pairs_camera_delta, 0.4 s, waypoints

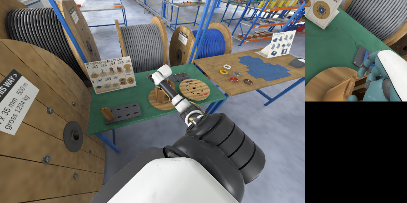R 31 -137 847, -1 63 77, -26 -75 61, 21, tips 18 21 107, 18 72 108, 6 44 67, -10 42 59, -22 41 53. Base. Head -41 51. Camera 1546, 0 -63 -78

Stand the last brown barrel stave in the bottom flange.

position x=-115 y=+42 z=-55 rotation rx=+0.0 ry=-17.3 rz=-22.2 grip=-1 thumb thumb_x=-1 thumb_y=+1 thumb_z=+0 index index_x=+0 index_y=+0 index_z=+0 middle middle_x=+0 middle_y=+0 middle_z=+6 ring ring_x=+0 ring_y=-1 ring_z=+6 little little_x=+1 little_y=-2 little_z=+6 | base forward=+0 left=+0 turn_left=+0.0
